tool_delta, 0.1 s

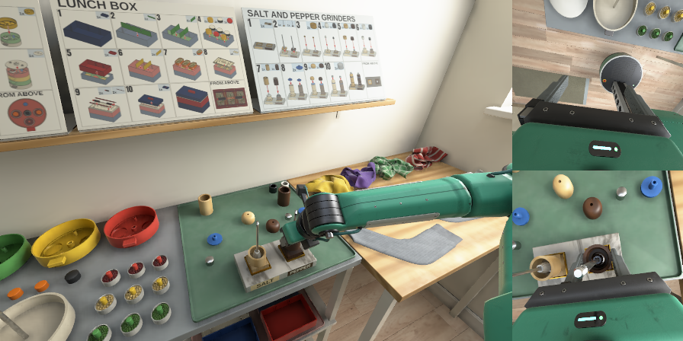R 106 485 436, -18 87 46, 93 0 37, 49. L -460 231 28, 0 100 0, 93 0 37, 110. Base. Head -22 30. Camera 566, 0 50 86, 100 0 0

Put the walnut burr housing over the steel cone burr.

R494500509500500500490 L500500500 B500500500 E500500
